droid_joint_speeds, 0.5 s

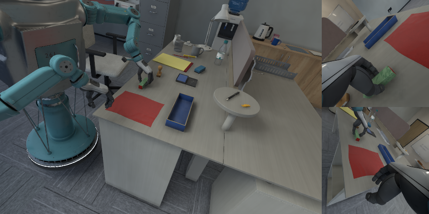R joints 61 35 -57 129 -135 81 -151, 452 -60 79, 0 0 -100, 69 72 0, 38, tips 15 20 124, 21 73 125, 4 73 125. L joints 87 78 -100 134 28 -64 83, 457 314 24, 0 0 -100, -99 -14 0, 25, tips 15 -24 124, 21 -64 125, 4 -64 125. Torso joints 173. Base. Camera 879 -477 561, -26 74 -62, 88 45 16

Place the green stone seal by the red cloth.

[0.00, 0.00, 0.00, 0.00, 0.00, 0.00, 0.00, 0.61, 0.000, 0.000, 0.000, 0.000, 0.000, 0.000, 0.000, 0.000, 0.000, 0.07, 0.05, 0.07, 0.07, 0.14, -0.07, -0.08, 0.92, 0.003, -0.034, -0.013, -0.002, 0.026, -0.010, 0.000, 0.016, -0.007, 0.000, 0.000, 0.000, 0.000]
